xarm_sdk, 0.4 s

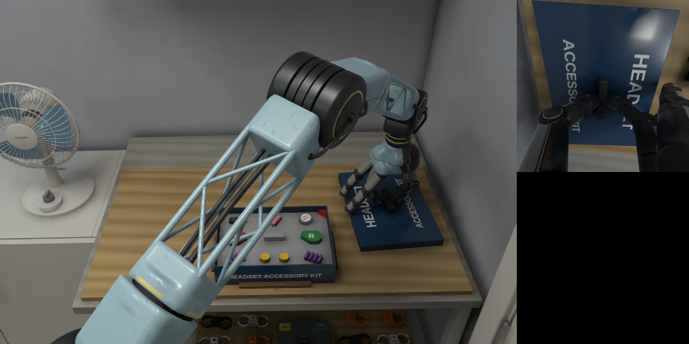R 591 -667 61, 0 0 -100, 15 99 0, 10, tips 0 -19 175, 30 106 171, 0 14 177, -30 108 170. Base. Camera -302 -151 943, 77 -15 -63, -22 -98 -3
arm.set_servo_cartesian([591.5, -667.3, 61.1, -180.0, 0.1, 171.6])
arm.set_gripper_position(54)
arm.move_thumb(0.0, -18.7, 174.8)
arm.move_index(30.3, 106.4, 171.3)
arm.move_middle(0.0, 14.4, 177.0)
arm.move_ring(-30.3, 107.8, 169.8)
base.move(0.0, 0.0, 0.0)

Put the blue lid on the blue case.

arm.set_servo_cartesian([590.5, -662.9, 103.8, -180.0, 0.1, 170.6])
arm.set_gripper_position(0)
arm.move_thumb(0.0, -1.2, 167.2)
arm.move_index(30.3, 107.8, 170.1)
arm.move_middle(0.0, -12.4, 163.2)
arm.move_ring(-30.3, 99.6, 174.5)
base.move(0.1, 0.0, 0.0)
